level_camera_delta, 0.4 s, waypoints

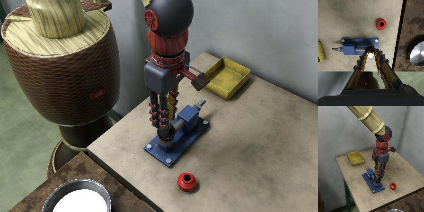R 18 533 456, 0 100 1, -61 1 -79, 28. Camera 665, 0 73 68, 100 0 0

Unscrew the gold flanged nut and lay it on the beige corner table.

R501500501500505500480
